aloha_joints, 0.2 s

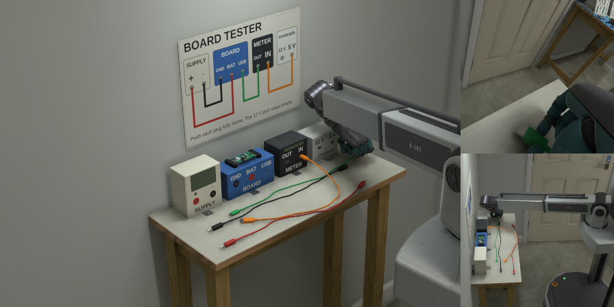R joints 22 80 300 -29 -101 140, 678 -369 8, 9 -12 -99, -94 -34 -4, 0, tips 18 34 104, 18 62 105, 7 32 72, -8 29 66, -17 31 58. Torso joints 699. Base. Camera -550 1185 1041, 67 -58 -46, -67 -74 -4
[0.390, 1.390, 0.300, -0.500, -1.759, 2.450, 0.00, 0.018, 0.034, 0.104, 0.018, 0.062, 0.105, 0.007, 0.032, 0.072, -0.008, 0.029, 0.066, -0.017, 0.031, 0.058, 0.699, 0.000, 0.000, 0.000]

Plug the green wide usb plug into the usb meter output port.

[0.381, 1.390, 0.283, -0.534, -1.691, 2.371, 0.00, 0.018, 0.035, 0.103, 0.019, 0.058, 0.103, 0.007, 0.033, 0.075, -0.008, 0.030, 0.067, -0.016, 0.031, 0.062, 0.699, 0.000, 0.000, 0.000]
